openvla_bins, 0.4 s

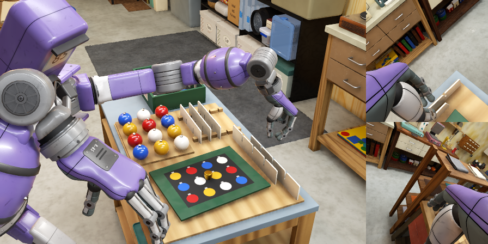R -86 139 569, 2 85 53, 96 13 -26, 96, tips 15 -12 123, 21 106 124, 4 106 125, -13 107 122. L 266 35 1124, -23 87 44, -96 -13 -25, 11, tips 15 -34 125, 24 -59 126, 6 -60 126, -10 -40 66. Base. Camera 825, -2 -85 -53

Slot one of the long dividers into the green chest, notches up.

128 128 128 128 128 128 255 128 128 128 128 128 128 128 128 128 128 128 128 143 134 172 133 98 115 29 128 128 128 128 128 128 128 128 128 128 128 128 128 128 128
